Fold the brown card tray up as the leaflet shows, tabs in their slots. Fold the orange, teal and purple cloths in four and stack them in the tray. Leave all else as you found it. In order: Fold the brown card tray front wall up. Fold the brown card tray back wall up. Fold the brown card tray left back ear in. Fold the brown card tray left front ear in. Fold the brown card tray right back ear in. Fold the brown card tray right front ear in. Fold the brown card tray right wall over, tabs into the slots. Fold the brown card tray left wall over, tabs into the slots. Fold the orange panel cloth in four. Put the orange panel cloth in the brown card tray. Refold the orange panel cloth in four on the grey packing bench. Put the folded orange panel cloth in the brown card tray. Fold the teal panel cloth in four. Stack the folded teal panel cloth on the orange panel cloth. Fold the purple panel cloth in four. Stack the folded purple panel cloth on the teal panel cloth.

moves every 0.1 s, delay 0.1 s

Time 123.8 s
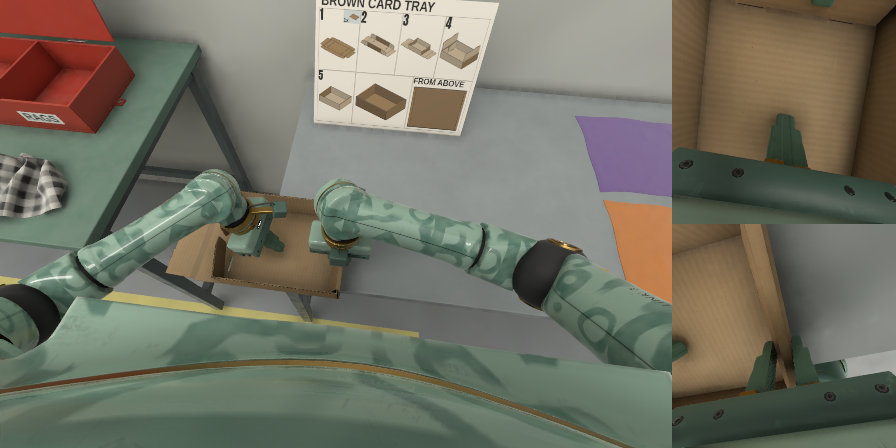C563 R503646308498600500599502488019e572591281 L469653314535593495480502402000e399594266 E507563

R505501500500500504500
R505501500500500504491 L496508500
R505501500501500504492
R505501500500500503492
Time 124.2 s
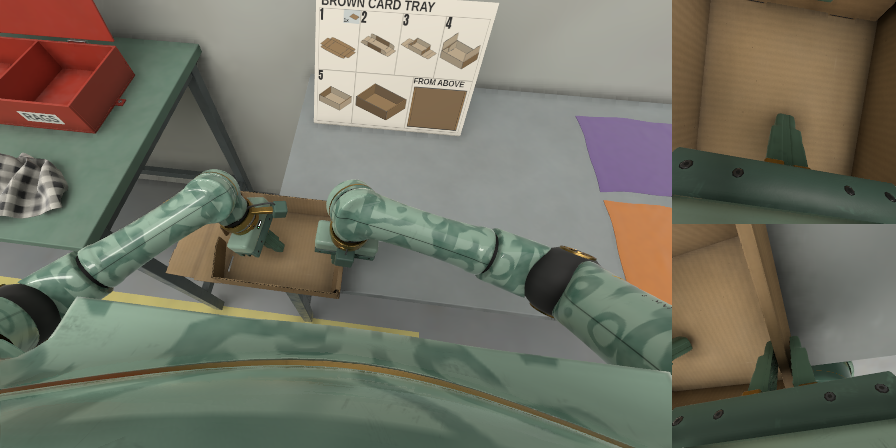C563 R503646308490599501599510488015e576592279 L469653314535593495480502402000e399594266 E507563

R505501500500500501493
R504501500500500500493
R504501500500500499493
hold
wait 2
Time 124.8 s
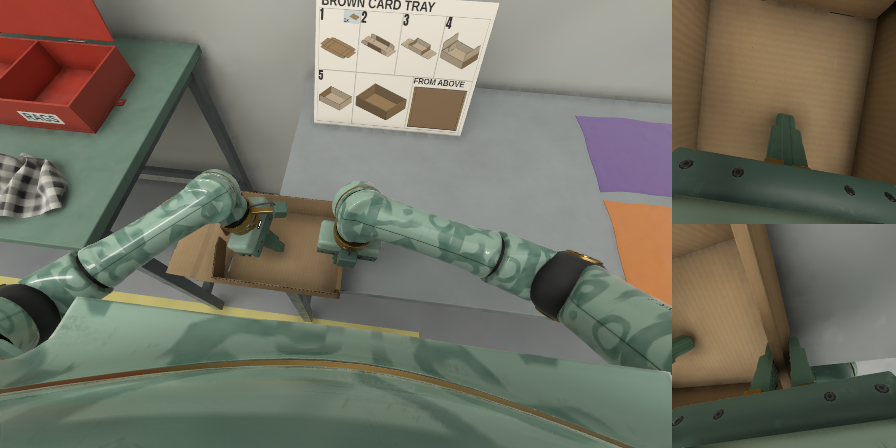C563 R504646308487599502598513488013e578592278 L469653314535593495480502402000e399594266 E507563

hold
R504501500499500498500
R504501500499500495500
R503501500499499493500
R503502500499499492500
R502502501499500492500
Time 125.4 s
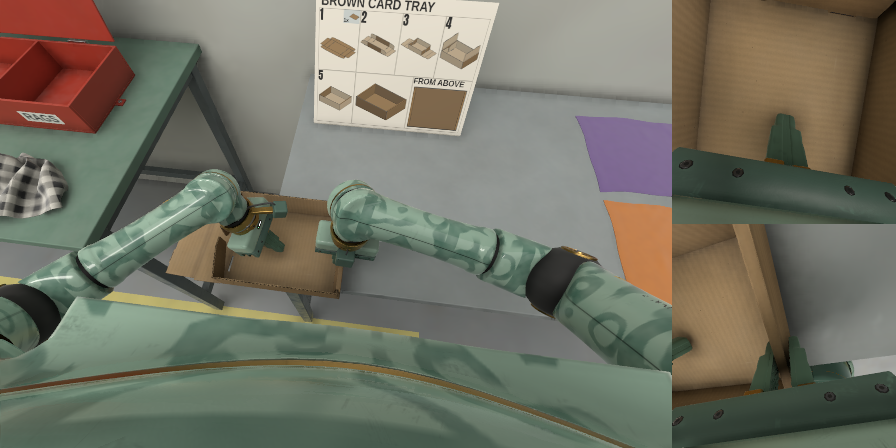C563 R504646308492600501599508488013e575592279 L469653314535593495480502402000e399594266 E507563

R502502501499500492500
R502503501499499494500
hold
R502504501500500496500
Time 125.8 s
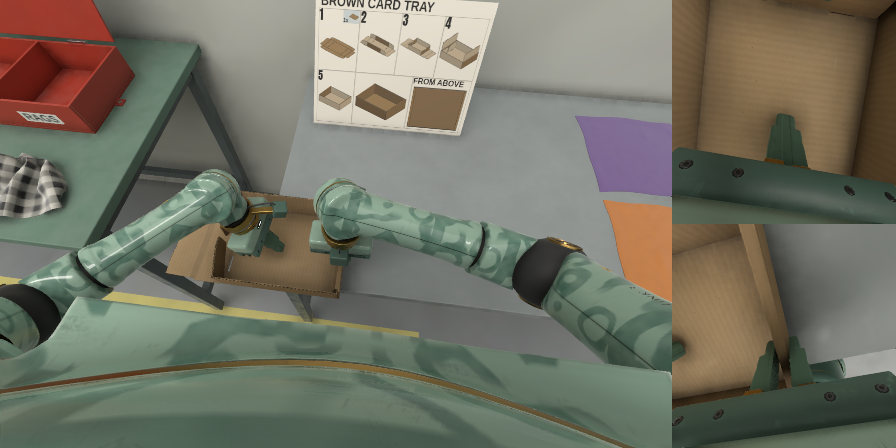C563 R503646308500600500599500488013e571591282 L468653314535593495480502402000e399594266 E507563

hold
hold
hold
R501503501500500499510
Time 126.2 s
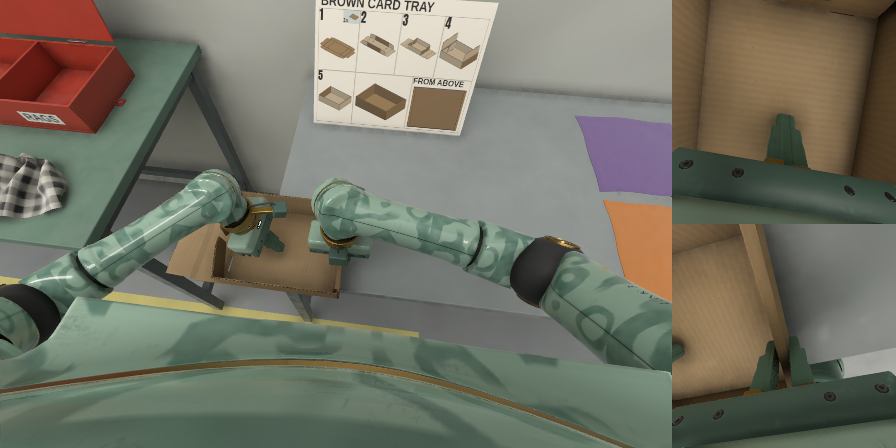C563 R503646308501600500599499487013e570590282 L468653314535594495480502402000e399594266 E507563

R500502501500500499509
R498501501
R498501501
R499505501
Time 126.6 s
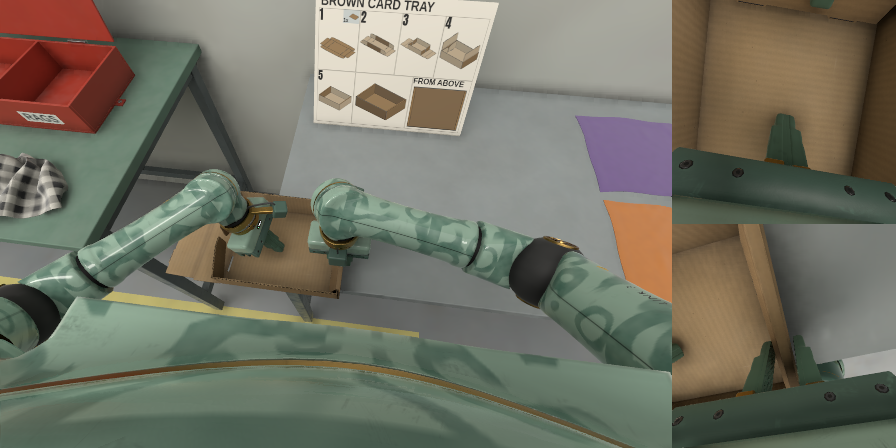C563 R503646308501600500599499487024e570591282 L468653314535594495480502402000e399594266 E507563

R500509500
R500510500
R500510500
R500508500
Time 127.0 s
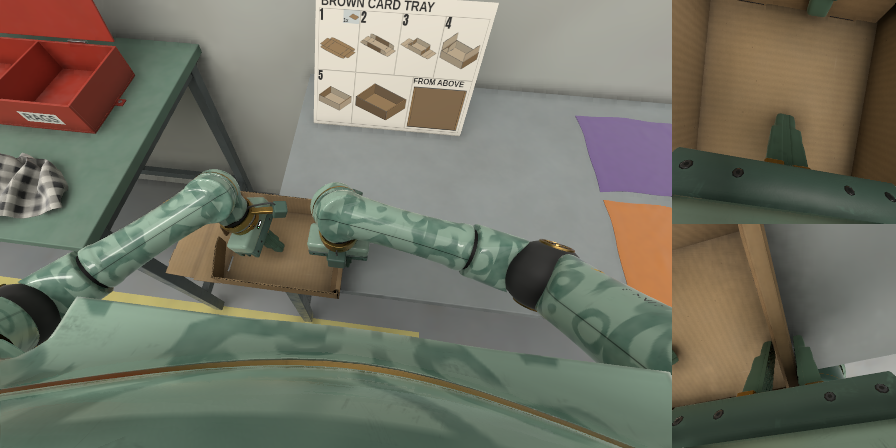C563 R503649308502600500599498487023e569591281 L468653314535594495480502402000e399594266 E507563

R501505500500500500492
R502503500
R503503500500500500490
R503502500500499499491
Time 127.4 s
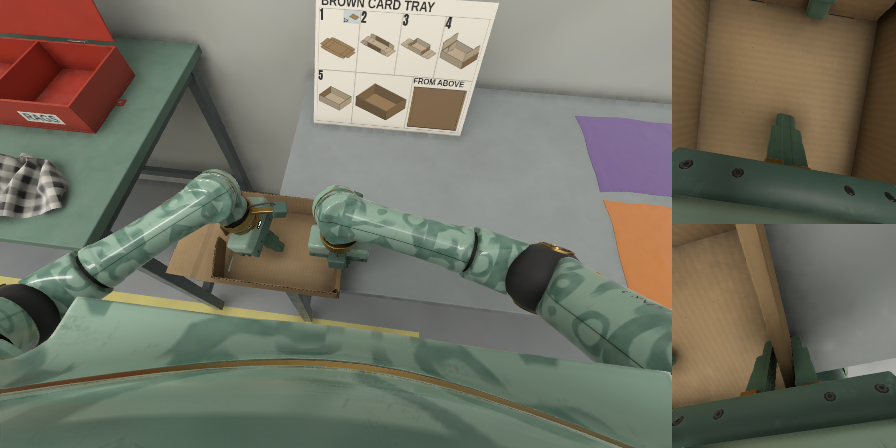C563 R503650308500600500599500487018e570592281 L468653314535594495480502402000e399594266 E507563

R503502500500499498492
R503502500499500498492
R503502500499500498493
R501502500500500498495
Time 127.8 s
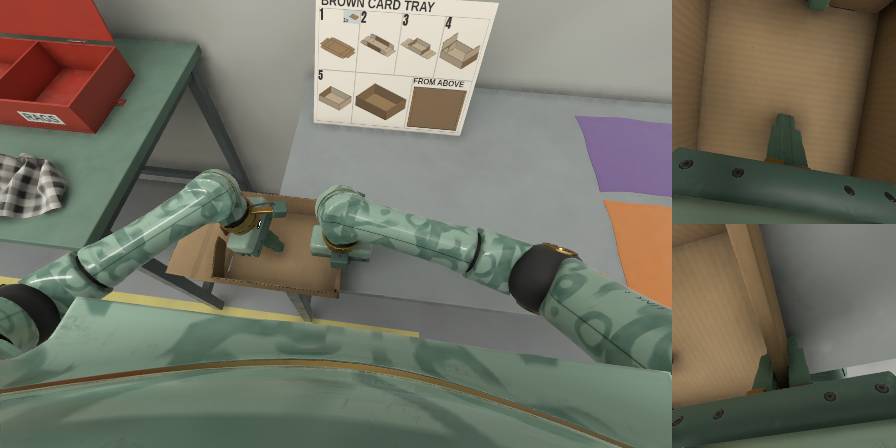C563 R504650308500600500599500487010e570592280 L468653314535594495480502402000e398594266 E507563

R501502500500500499495
R501502500500500499495
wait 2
R501503500500500498504
R502506500500499497500
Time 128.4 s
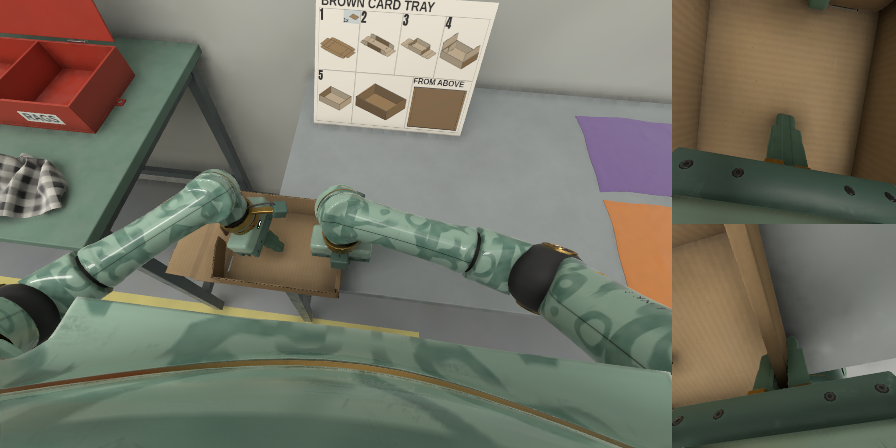C563 R504650308501600500599499487009e570592280 L468653314535594495480502402000e399594266 E507563

R503508500
R503509500499500497500
R503509499
R503509499499500497504
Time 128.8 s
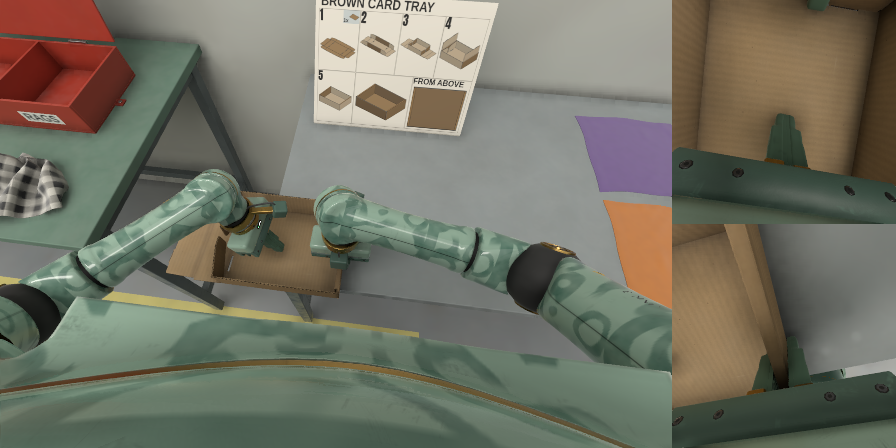C563 R504651308502600500599498487010e570592281 L468653314535594495480502402000e399594266 E507563

R503509499
R503509499
R503509500
hold
R503510500
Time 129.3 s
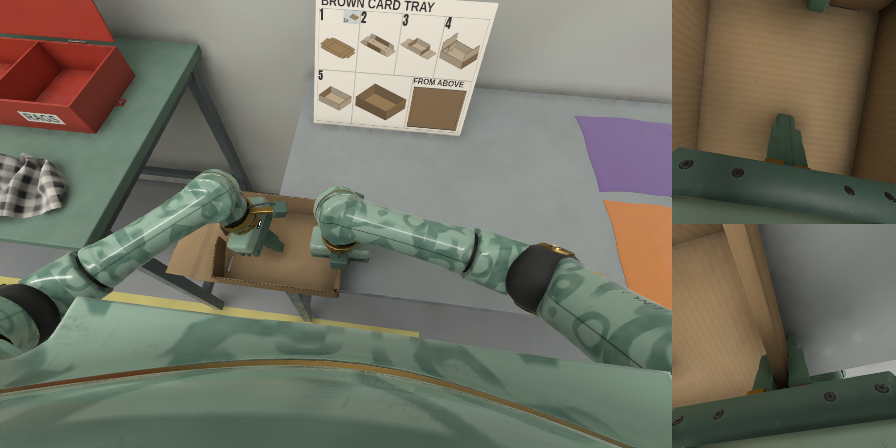C563 R504652308502600500599498488010e570592281 L468653314535594495480502402000e399594266 E507563

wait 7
R503509499 L488499501
L480490503
R503508499 L480481504
R503507500 L484478503499499501500
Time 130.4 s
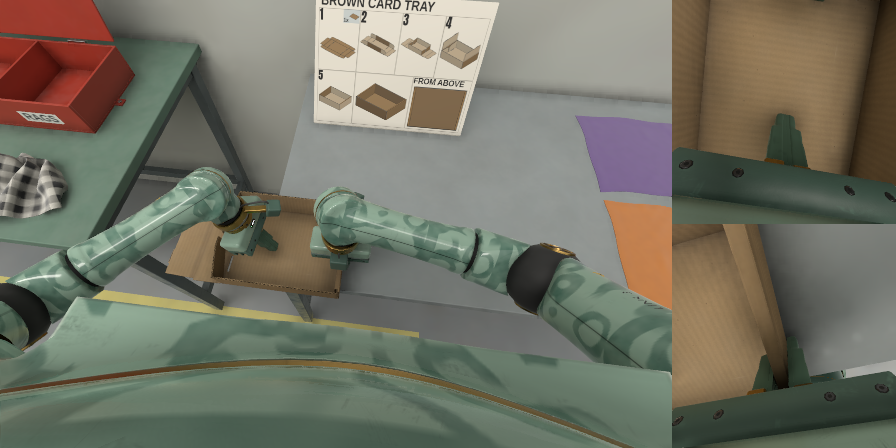C563 R504651308502600500599498488010e570592280 L464651314534594495480501402000e396592266 E507563

L487476503498494502500
L489475502496489503500
L491474502495486503500
R503506499 L492475502496486503500
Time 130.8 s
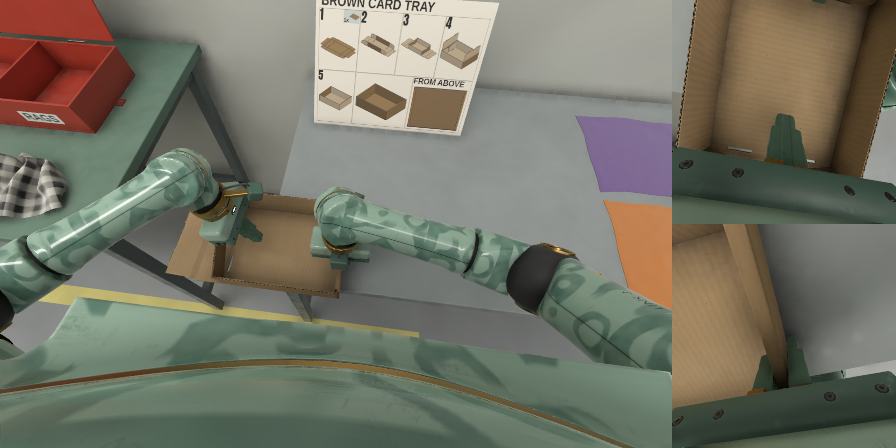C563 R504651308502600500599498488010e570592280 L458640315532595495489498401000e389585268 E507563

L492479502496486503500
L491484502495486503500
L489489501495486502500e493492500
R504506499 L486494501496486501500
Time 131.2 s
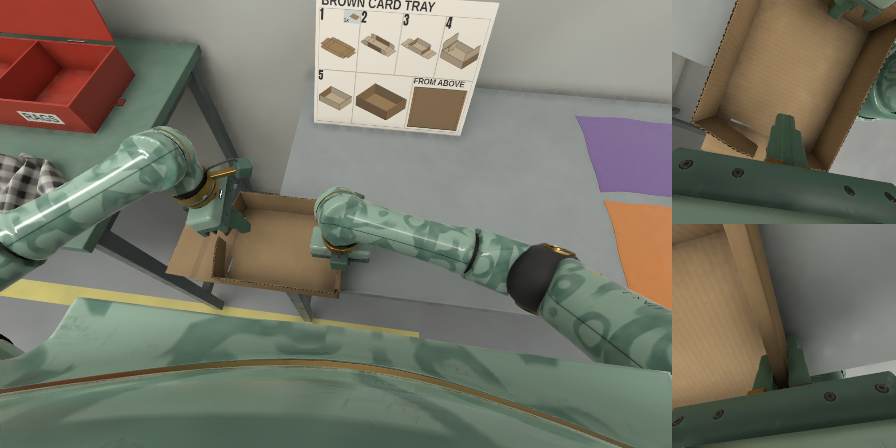C563 R504651308502600500599498488010e570592280 L454631316528596496512492401000e385579270 E507563

R506506499499499498500 L484496502496486501500
R509506499 L483496503496487501500
R511506498 L482497503496487502500
R512506498 L482498502496487501500
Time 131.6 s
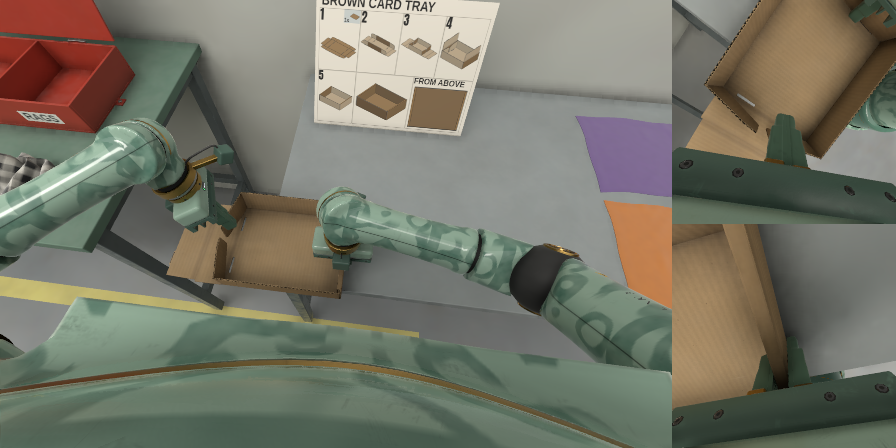C563 R505651308501600500599499489009e572592280 L447628317527596496532487406000e381575269 E507563

R513506498 L483499502496486501500
R515506498499500498500 L484499502496486501500
R517505498 L486500502496487500500
R517505497 L487501502495487498500
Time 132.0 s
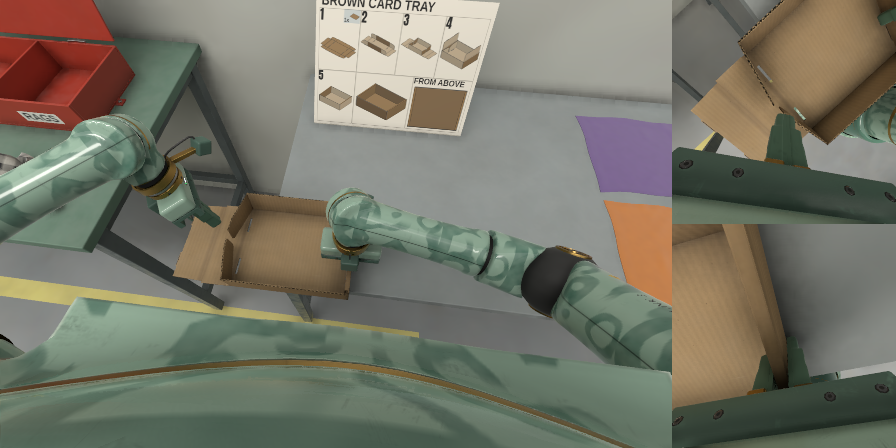C563 R509651307501600500599499489009e576592279 L440627318526596496552482416000e377570266 E507563

R518505497 L487502502495487497500
R519505497499499498500 L488503501495487497500
R520505497 L489504501495486498500
R521505497 L490505502495486498500
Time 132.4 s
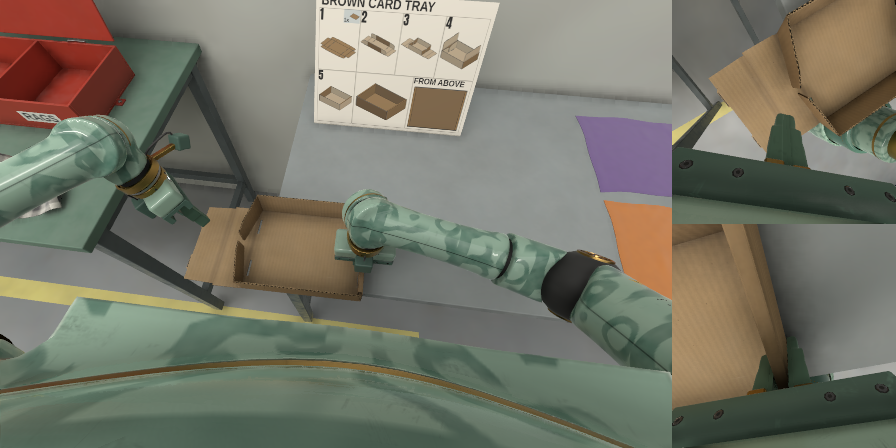C563 R516651306501600500599499490009e582592277 L434628318531595495566475430000e374566264 E507563

R522504497 L490506501495487497500
R521504497499500499500 L491506501496488497500e499500494
R514504498 L495504501497492499500
hold
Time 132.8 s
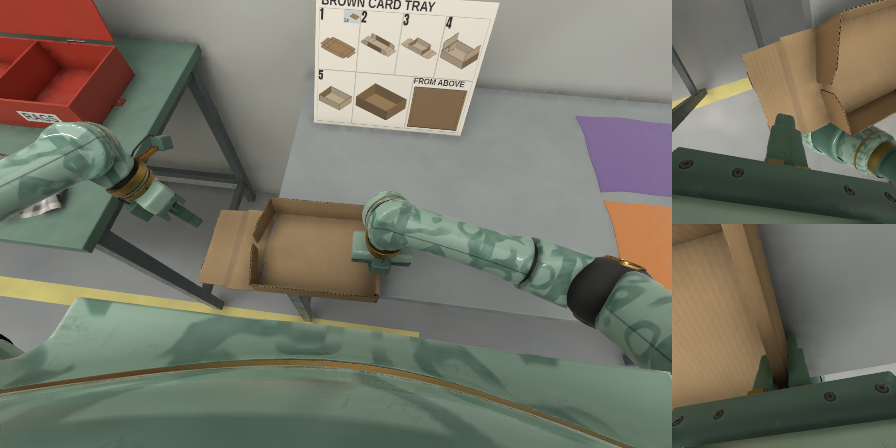C563 R524652306501600500600499490009e589591275 L429631319536593495578467447000e373565261 E507563

L500500500500500500500
L500500500
hold
hold
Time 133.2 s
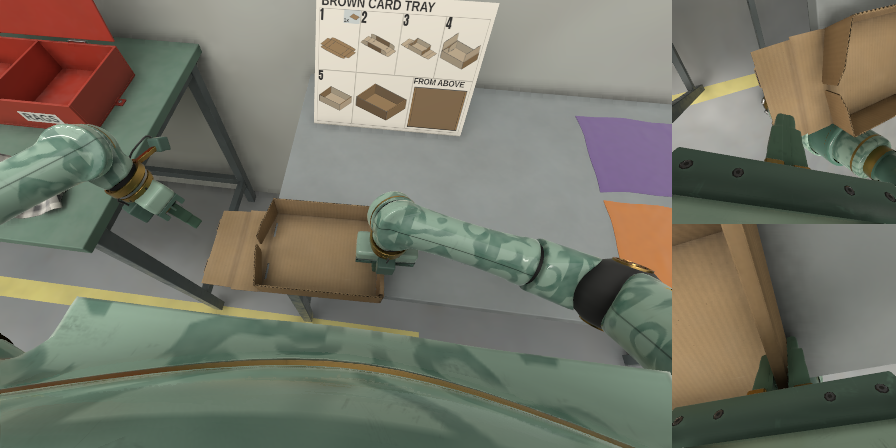C563 R525652306501600500600499490009e590590274 L429631319536593495579467449000e373565261 E507563

hold
hold
L501500500
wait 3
R502503499499500499510 L499504500499497499500
R502502499499498499518 L498508499498494498500
R502500499 L498509498497493498500
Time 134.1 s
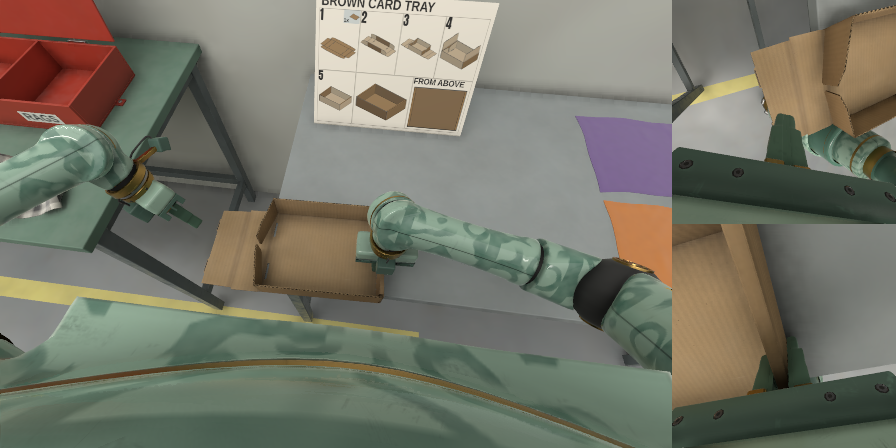C563 R525652306501600500600499490010e590590274 L429632319536593495580466450000e373566261 E507563

R500497499499498500506 L497509498497493498500
R500489501 L497510498497494498500
R500480504500499500506 L498509497497494498500
R500474505 L498509497497493498500
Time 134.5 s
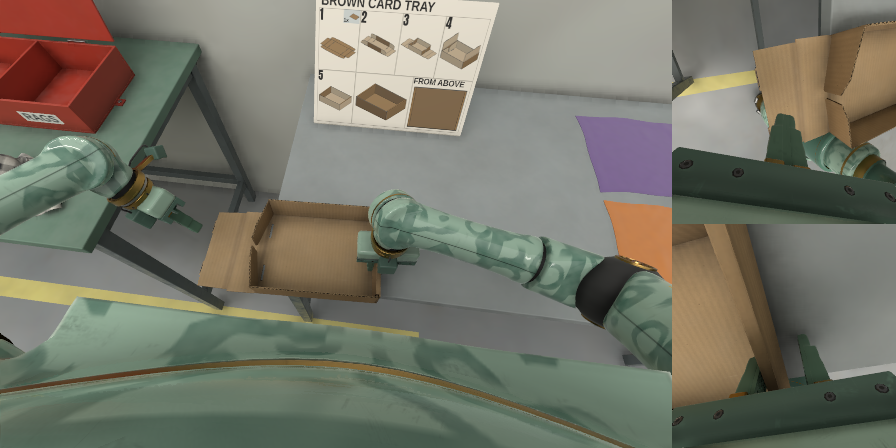C563 R525650306501600499600499493033e590589275 L428636318540591494583461460000e373567259 E507563

R500472506 L497510498498493499500
R498473505 L497509498498493499500
R496476504 L497509498497494498500
R494481503 L497509498497494498500
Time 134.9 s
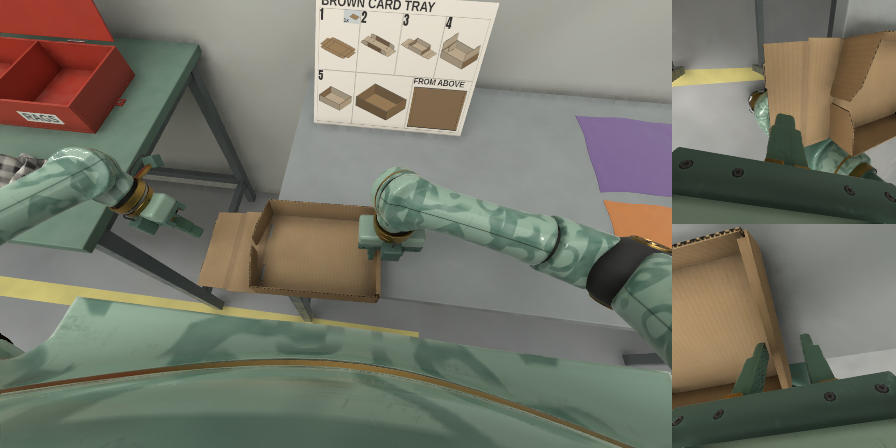C563 R525638308501600500600499494039e592584280 L426640317543590495586458471000e373568258 E507563

R491486503 L497510498497493498500
R485493503 L498509498497493498500
R479500504 L497509498498493498500
R477503505 L497509498498494498500
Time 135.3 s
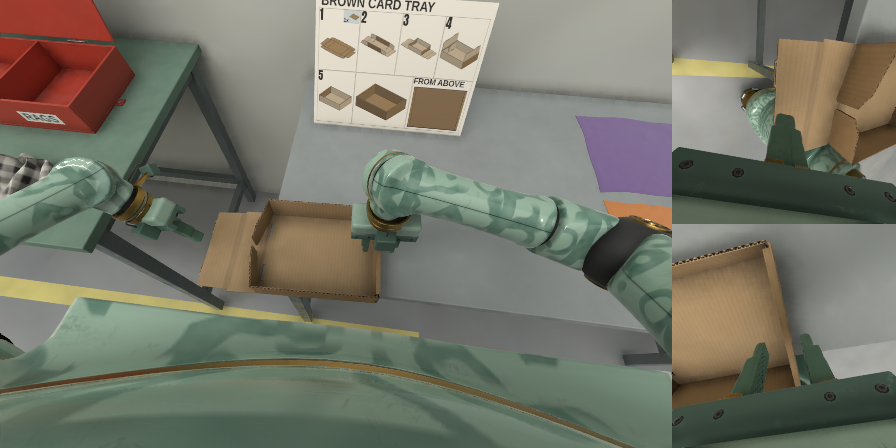C563 R521632309501600500600499494039e588581285 L425645316546589495587454481000e374570257 E507563

R478503505 L497509498497494498500
R485505503 L497509497497493498500
R493508502 L498509498498493498500
R496512501e494510494 L499505499499496499500
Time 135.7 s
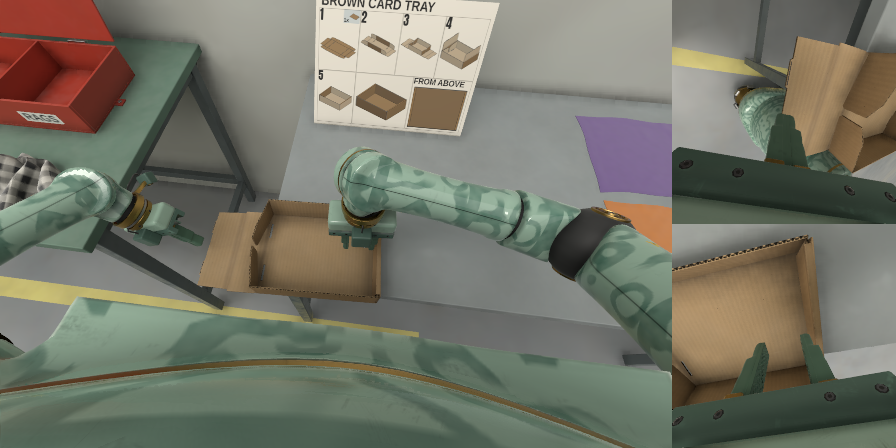C563 R512633311502600499600498494039e580582288 L424649315549587497587451492000e375571255 E507563

R497516501
R497520501
R498523500
R499526500
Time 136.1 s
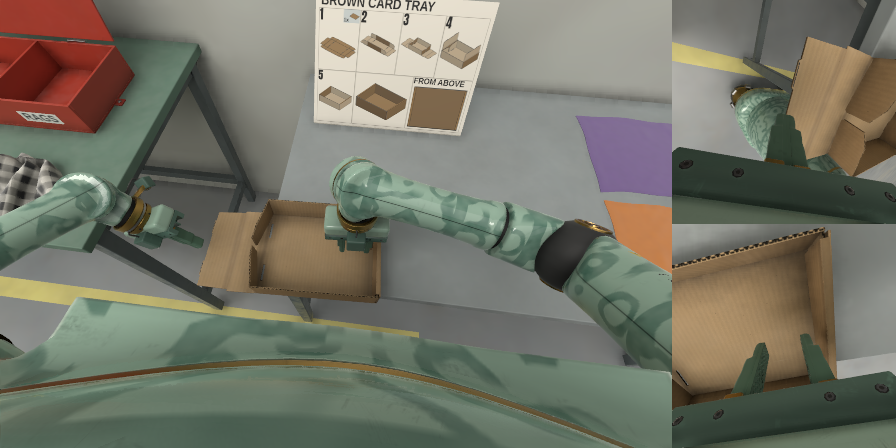C563 R510640312501600499600499494039e577586285 L424650315550586498586450496000e375571255 E507563

R500526500
R500517499
hold
hold
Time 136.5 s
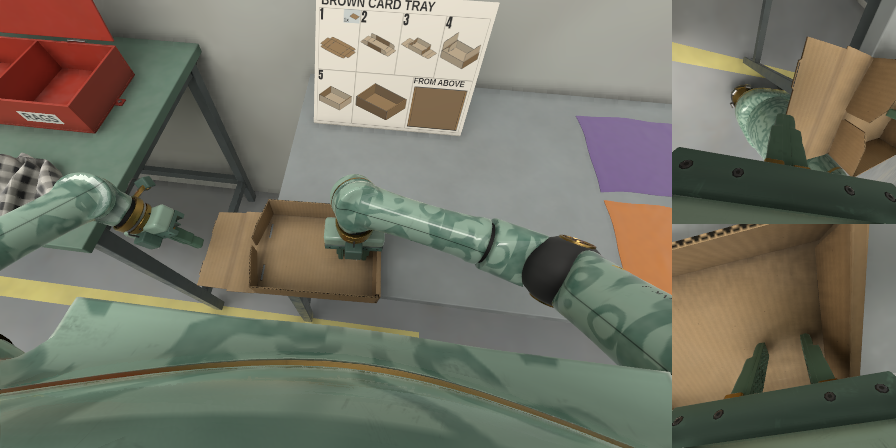C563 R510650312502600499600498494039e575590282 L424650315550587498586450496000e375571255 E507563

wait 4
R500499499
hold
hold
hold
R500501500
